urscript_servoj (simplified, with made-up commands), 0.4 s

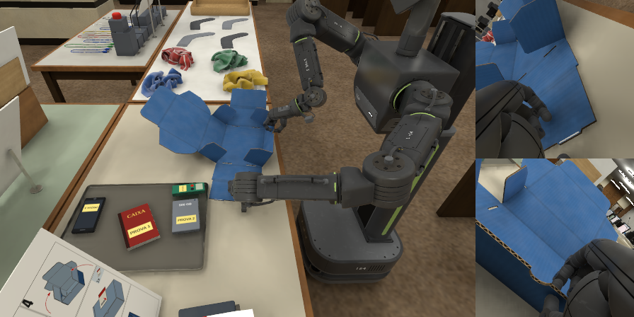R joints 122 1 -130 125 53 -77 143, 448 -1 51, 26 -3 -97, 96 -14 26, 0, tips 15 30 89, 17 43 91, 5 37 56, -8 34 50, -18 33 45. L joints 85 54 -99 69 133 -64 -87, 563 295 3, 8 -5 -100, -7 100 -5, 25, tips 13 -13 91, 13 -66 92, 5 -36 63, -8 -34 55, -18 -33 50. Torso joints 565. Base. Camera 596 845 642, -2 -76 -65, -100 2 1
right: servoj([2.1244, 0.0140, -2.2685, 2.1895, 0.9300, -1.3439, 2.4884])
right: rq_move(255)
right: set_thumb([0.015, 0.030, 0.089])
right: set_index([0.017, 0.043, 0.091])
right: set_middle([0.005, 0.037, 0.056])
right: set_ring([-0.008, 0.034, 0.050])
right: set_little([-0.018, 0.033, 0.045])
left: servoj([1.4786, 0.9488, -1.7229, 1.2033, 2.3149, -1.1251, -1.5172])
left: rq_move(175)
left: set_thumb([0.013, -0.013, 0.091])
left: set_index([0.013, -0.066, 0.092])
left: set_middle([0.005, -0.036, 0.063])
left: set_ring([-0.008, -0.034, 0.055])
left: set_little([-0.018, -0.033, 0.050])
set_torso([0.565])
set_base([0.000, 0.000, 0.0000])

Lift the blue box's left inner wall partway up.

right: servoj([2.1623, 0.1340, -2.2096, 2.1026, 1.1394, -1.1711, 2.2181])
right: rq_move(253)
right: set_thumb([0.016, 0.042, 0.083])
right: set_index([0.018, 0.031, 0.083])
right: set_middle([0.005, 0.037, 0.053])
right: set_ring([-0.008, 0.034, 0.049])
right: set_little([-0.017, 0.033, 0.044])
left: servoj([1.3709, 0.9581, -1.6095, 1.0997, 2.5062, -1.2029, -1.6745])
left: rq_move(174)
left: set_index([0.013, -0.065, 0.091])
left: set_little([-0.019, -0.032, 0.051])
set_base([0.000, 0.000, -0.0001])
